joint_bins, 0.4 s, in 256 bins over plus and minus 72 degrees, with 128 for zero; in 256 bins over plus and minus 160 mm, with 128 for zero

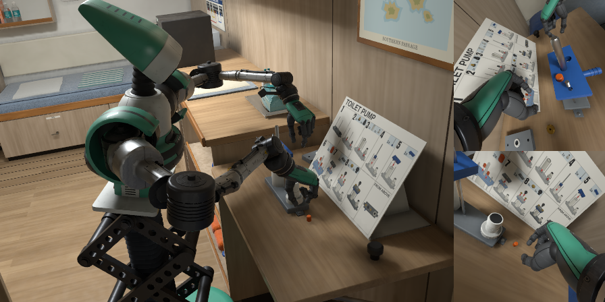R joints 94 52 -95 121 54 -60 57, 485 -83 887, -2 2 -100, 93 37 -1, 12, tips 16 27 123, 16 65 124, 6 43 73, -10 40 65, -21 39 59. L joints 85 71 -75 110 99 -58 -15, 493 210 941, -4 -4 -100, -63 78 -1, 18, tips 15 -24 124, 15 -70 126, 7 -43 74, -10 -40 66, -21 -39 59. Torso joints 221. Base. Camera 434 -1132 1550, -13 90 -42, 99 9 -10

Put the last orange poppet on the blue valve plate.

120 117 126 117 116 127 141 48 128 128 128 128 128 128 128 128 128 128 128 128 128 128 128 119 140 129 122 136 134 105 50 128 128 128 128 128 128 128 128 128 128 128 128 128 128 128 128 128 128 128
